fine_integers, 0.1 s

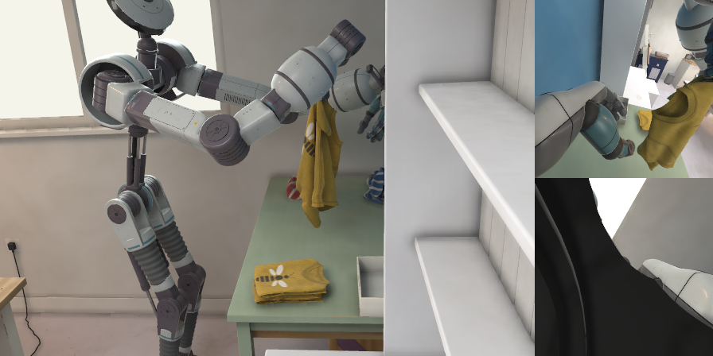R 669 -47 1313, -12 23 -97, -46 85 26, 0, tips 23 53 153, 32 70 156, 4 58 154. L 802 35 1164, -58 -35 -74, -52 85 1, 56, tips 21 -20 153, 30 -96 154, 6 -96 154. Base. Camera 970 -1756 1685, -26 90 -35, 96 26 -7
66861,-4708,131340,7492,-29613,-3873,0,2312,5304,15319,3158,7030,15590,435,5847,15386,80208,3450,116405,6609,-23269,2438,5599,2079,-1970,15293,2962,-9609,15440,599,-9609,15442,0,0,0

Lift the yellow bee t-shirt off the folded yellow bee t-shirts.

66854,-4713,131359,7494,-29609,-3870,0,2506,8241,13982,2889,4675,14587,642,5078,14942,79902,2856,116320,6255,-23236,2390,5620,2090,-1941,15295,2960,-9560,15438,601,-9613,15437,0,1,-2
